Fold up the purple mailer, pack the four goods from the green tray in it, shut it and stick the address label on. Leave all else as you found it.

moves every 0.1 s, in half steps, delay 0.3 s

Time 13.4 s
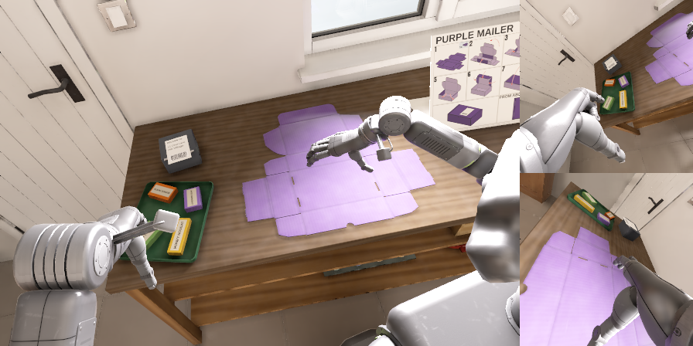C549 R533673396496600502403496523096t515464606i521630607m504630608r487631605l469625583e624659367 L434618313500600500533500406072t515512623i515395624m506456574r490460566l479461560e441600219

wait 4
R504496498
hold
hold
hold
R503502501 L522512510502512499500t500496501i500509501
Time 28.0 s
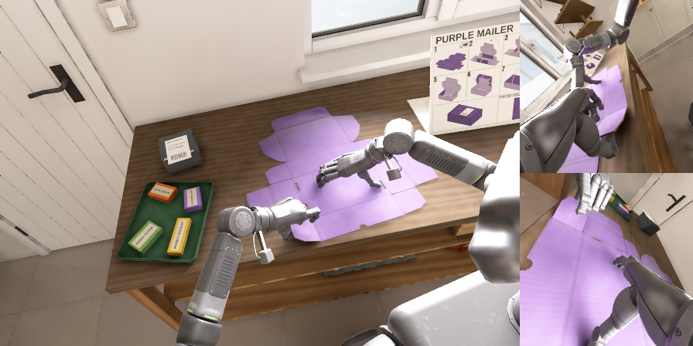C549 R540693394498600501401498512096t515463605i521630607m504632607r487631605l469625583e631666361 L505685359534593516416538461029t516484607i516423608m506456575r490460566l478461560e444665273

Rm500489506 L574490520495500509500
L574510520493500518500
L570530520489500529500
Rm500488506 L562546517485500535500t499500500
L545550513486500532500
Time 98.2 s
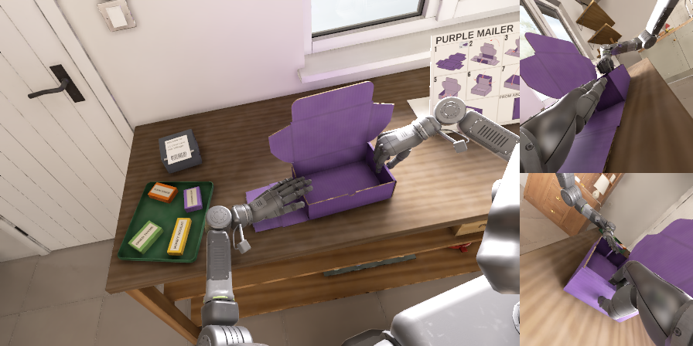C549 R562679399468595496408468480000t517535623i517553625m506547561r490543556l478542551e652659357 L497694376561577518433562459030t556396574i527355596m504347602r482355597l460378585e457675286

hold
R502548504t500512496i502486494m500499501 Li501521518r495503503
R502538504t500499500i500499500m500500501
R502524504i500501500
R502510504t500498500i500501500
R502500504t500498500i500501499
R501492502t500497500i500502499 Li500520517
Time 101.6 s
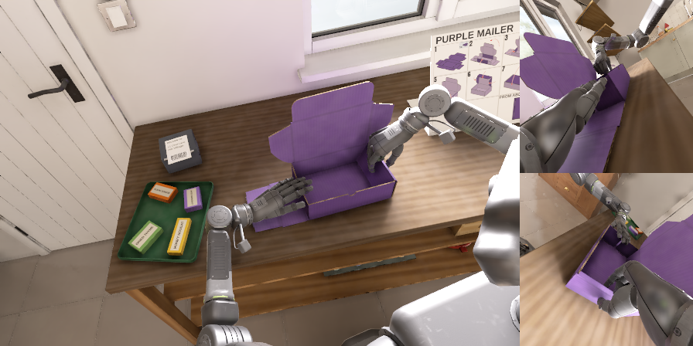C549 R562678399500600500402500480009t516533624i515570625m506543572r490540566l478539559e646651364 L497694376560578518433562460030t556396574i527355595m504347602r483355598l460378585e456675285

R494504502504500479500t504537481i505464484l501501497 Li500520518r494506506
Rt504535482i504474488r500500497 Lr494505506
Rt504536481i502481491m500500497r500500497l501500498 Li500521519
R496500500500500500500m500500497r500500497l500500498 Li500521518r494506506
Rm500500497r500500497l500500498
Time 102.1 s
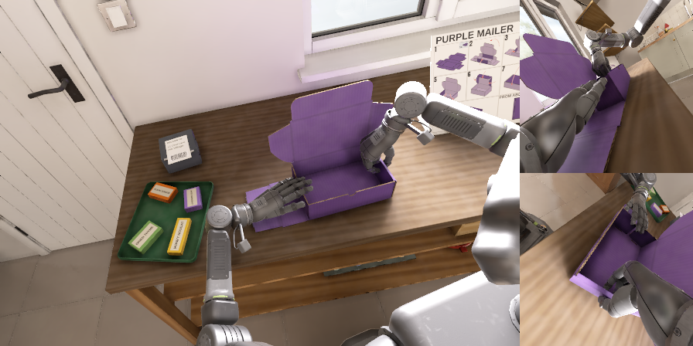C549 R562679399527596505406527480000t516537623i518555621m506544571r490540564l479540557e637646370 L497694376561578518433562460030t556396574i527356596m504347602r482356597l460378585e456675285

Rm500500497r500500497l500500498
Rm500500497l500501498
Ri501479489m500500497r500501497l500501498 Li499520517r494506506
hold
Rt504534481m500501498l500501498 L500540496
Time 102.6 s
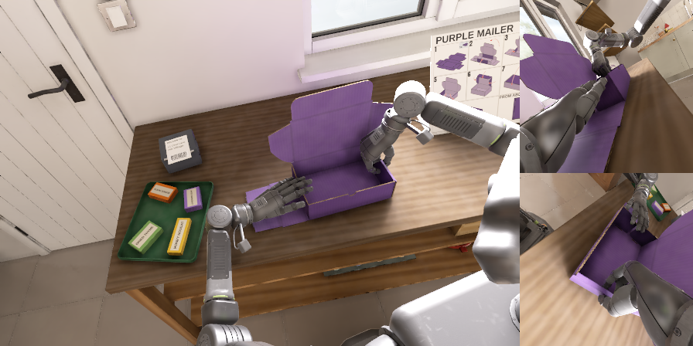C549 R562679400527596505406528481000t517538623i520556623m506544567r490540560l479540554e636645370 L497694376561577518433562460029t556396574i527358598m504347602r482355597l460378585e457675285

Rt506535480i504480490m500501498r500501499 L500534496
L501530497i500519517
L501530497
Rr500501499
Li500517515r495505505
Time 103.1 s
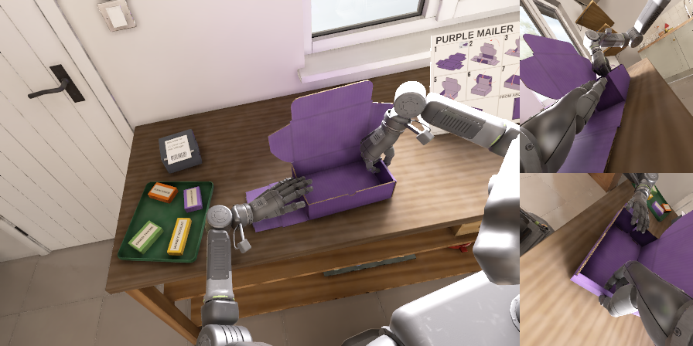C549 R562679399527596505406528481000t516538623i516556622m506545563r490541557l478541551e636645370 L497694376560578518433562459029t556396574i526358598m504347602r482356598l460378585e456675285

hold
Li500516514r496504505
R494502501499500507500t505528486i503486494r499501500 Lr496504504
R496500502498500516500t505524489i502490497 Li500515514
R499500503495500528500t504521491i501493498 Lr496509509
R503502501491498541500t503519492i499495498 Li500514512r496510510
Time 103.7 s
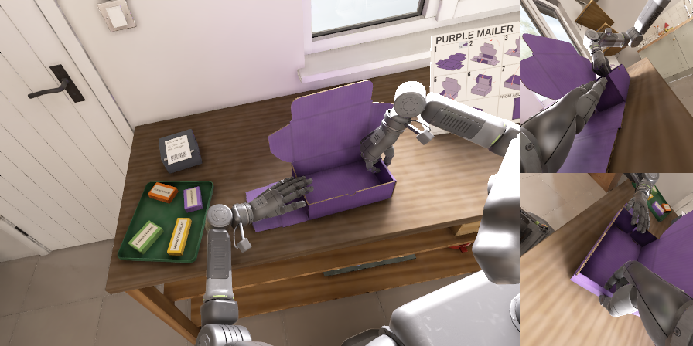C549 R562679399527596505406528481000t516538623i517556622m506545563r490542556l478541551e636645370 L497693376560578517432561459028t556396574i527358599m504347602r482355597l460378585e456675285

R505502502488500549500t503517493i500496498 Li500515513r495505504
R508502503489500550500t503515494i500497499 Lr494504502
R506502504490500548500t503514495 Li501512511r493504502
R506502504492500538500i500496499 Li501511510r493504502
R503510503494502527500i500496499 Lr493504502
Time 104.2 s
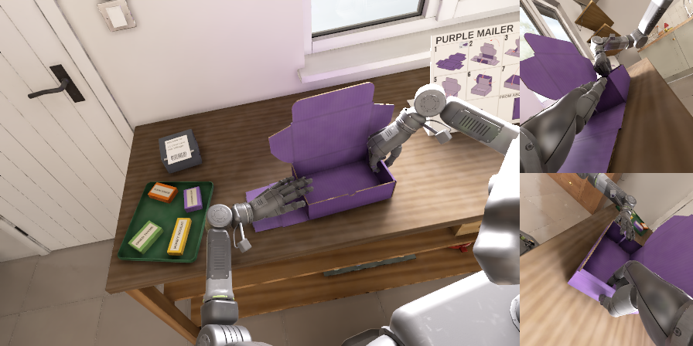C549 R563679399499600499402498480000t516539622i516559623m506545563r489543556l478541551e645650365 L497693376560578518432562460028t556396574i526360601m504347602r484356600l460378585e456675285

R501524502t503513495e513514486 Li502511510r493504501
R498534501498500505500t503512495 Li502510510r493504501
R498544501t500510496i501493497 Li502510510r493503500
R498548501 Lr495502500
R498550501 Li502512512r497499498
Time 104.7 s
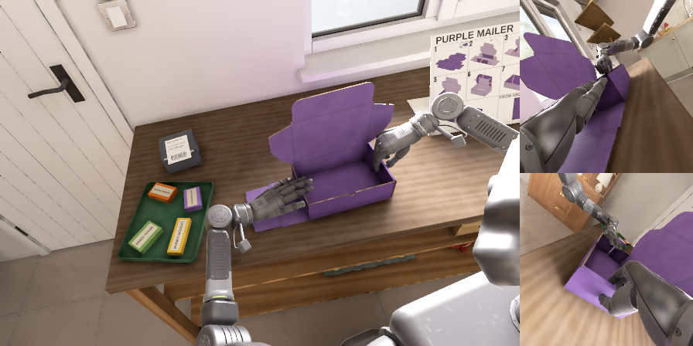C549 R563679400475597495405474480000t517540623i516560624m506546563r489543556l478541551e651656359 L497694376560578518432561459029t556396574i526357598m504347602r482356598l460378585e456675285

R498552501t500510497i501494498 Lr498503503
Li502513513
Li501514514r499504506
Lr500504506
Li501514514r501505507
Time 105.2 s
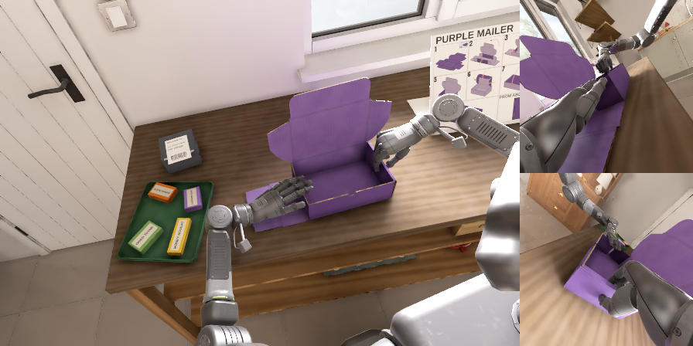C549 R563679400473596497406473480000t517538623i516559623m506547562r489543556l478541551e652657359 L497694376560578517432561458030t556396574i527355595m504347602r479354594l460378585e456675286

hold
Li501514514r500506507
hold
Lr500506507
Rt500510497i501495499 Li500515514
Rt500509497i501496499 Lr499504505
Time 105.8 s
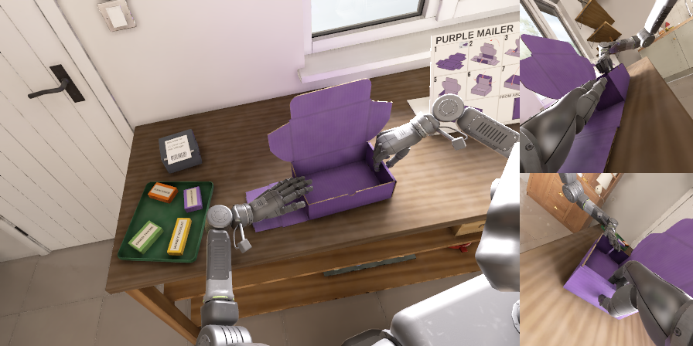C549 R563679400473596497406473480000t517538623i516558623m506547562r489543556l478541551e652657359 L497694376560578517432561458030t556396574i527356596m504347602r482354595l460378585e456675286

Ri501497499 Lr499504506
Rt500508498 Li500514513r499505506
Ri500498499 Li500514513r499507508
Li500514513r498505506
Lr498506506
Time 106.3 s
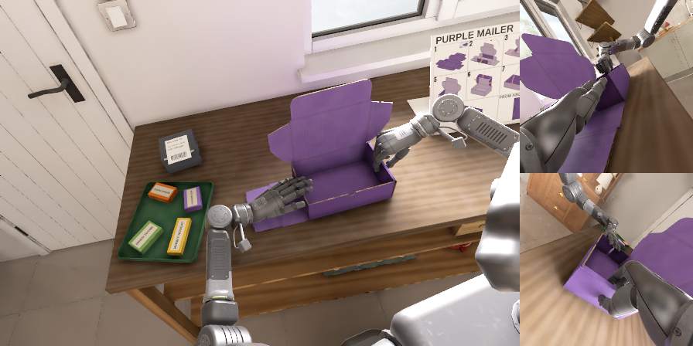C549 R563679400473596497406473480000t517538623i517559623m506547562r489543556l478541551e652657359 L497694376560578517432561458029t556396574i527358598m504347602r483353595l460378585e456675286

Rt500508497 Lr497505506
Li500513513r497507507
Lr497505506
Ri500498500 Li500513513r497508508
Li500513513r497506506
Lr497508507
Lr497505505
Li501513513
Li501512513r497505505
